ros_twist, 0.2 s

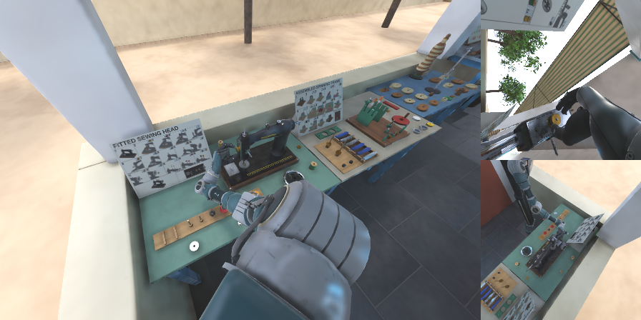R 432 -520 185, -47 -88 4, 58 -28 76, 29, tips 16 26 124, 23 70 125, 6 70 125, -10 41 66, -21 39 59. Base. Head -57 50. Camera 96 -69 797, 35 -53 -77, -84 -55 0

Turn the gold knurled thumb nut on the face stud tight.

twist: {linear: {x: -0.013, y: -0.018, z: 0.002}, angular: {x: 0.68, y: 1.25, z: -0.01}}
gripper: {position: 0.033}
thumb: {thumb_x: -0.005, thumb_y: -0.023, thumb_z: 0.003}
index: {index_x: 0.000, index_y: 0.000, index_z: 0.000}
middle: {middle_x: 0.000, middle_y: 0.006, middle_z: 0.003}
ring: {ring_x: 0.000, ring_y: -0.001, ring_z: 0.005}
little: {little_x: -0.001, little_y: -0.001, little_z: 0.007}
cmd_vel: {linear: {x: 0.000, y: 0.000}, angular: {z: 0.00}}
head: {pan: 0.00, tilt: 0.00}
